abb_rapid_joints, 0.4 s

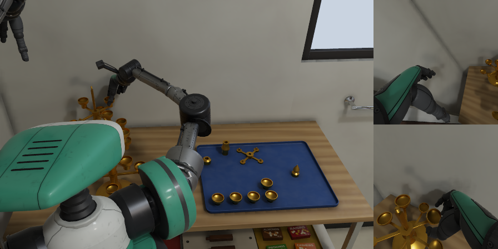R joints 119 50 -104 67 91 -52 50, 721 -322 208, 15 38 -91, 92 -39 -1, 36, tips 14 11 124, 15 82 125, 7 43 73, -10 40 64, -22 39 56. L joints 156 -3 -81 41 83 -113 54, 478 -4 586, 11 3 -99, -95 -28 -12, 96, tips 15 12 123, 21 -106 124, 4 -106 125, -13 -107 122, -28 -104 102. Torso joints 187. Base. Camera -484 89 967, 68 -44 -58, -54 -84 1
T_ROB_R: MoveAbsJ [118.8,50.5,-104.3,67.4,91.4,-51.5,49.9], vmax, fine, tool0;
T_ROB_R: g_MoveTo 36.4;
T_ROB_R: Set_thumb [14.4,11.3,124.2];
T_ROB_R: Set_index [15.0,81.9,125.3];
T_ROB_R: Set_middle [6.7,43.4,72.9];
T_ROB_R: Set_ring [-9.9,40.3,63.6];
T_ROB_R: Set_little [-21.7,39.3,56.2];
T_ROB_L: MoveAbsJ [156.3,-2.9,-80.9,40.7,83.2,-112.7,54.1], vmax, fine, tool0;
T_ROB_L: g_MoveTo 96.0;
T_ROB_L: Set_thumb [15.1,12.0,123.1];
T_ROB_L: Set_index [21.1,-105.7,124.2];
T_ROB_L: Set_middle [4.0,-106.2,125.3];
T_ROB_L: Set_ring [-12.5,-106.9,121.6];
T_ROB_L: Set_little [-28.1,-104.4,102.2];
Set_torso [186.9];
Set_base [0.0,0.0,0.0];

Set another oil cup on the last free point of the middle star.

T_ROB_R: MoveAbsJ [118.9,51.5,-104.1,67.9,91.5,-51.8,49.3], vmax, fine, tool0;
T_ROB_R: g_MoveTo 36.5;
T_ROB_R: Set_thumb [14.5,11.1,124.2];
T_ROB_R: Set_index [15.0,82.6,125.3];
T_ROB_R: Set_middle [6.7,43.9,74.1];
T_ROB_R: Set_ring [-9.9,40.4,65.4];
T_ROB_R: Set_little [-20.7,39.2,59.4];
Set_base [0.0,0.2,0.0];
